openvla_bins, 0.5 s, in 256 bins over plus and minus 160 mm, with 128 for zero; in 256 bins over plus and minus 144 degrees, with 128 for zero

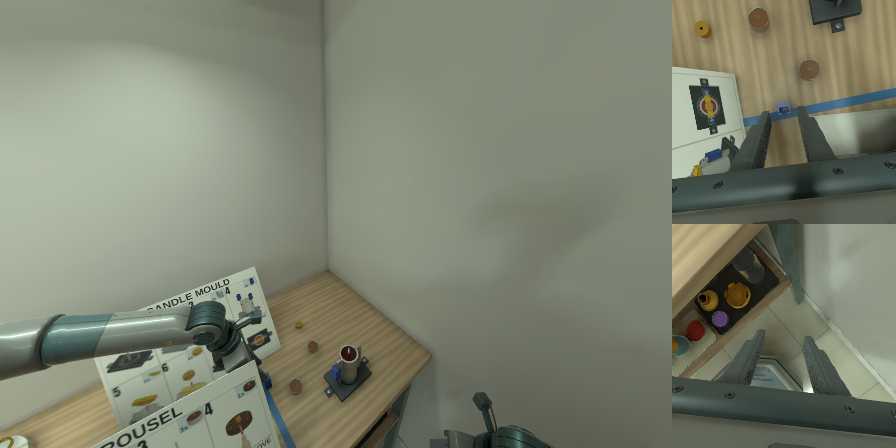R 280 570 564, -14 67 73, 96 26 -5, 56. L -216 412 631, 24 78 58, 58 37 -73, 38. Base. Camera 1546, 0 -89 -45

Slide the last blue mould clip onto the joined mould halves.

128 128 128 128 128 128 111 133 143 140 128 128 128 77 128 128 128
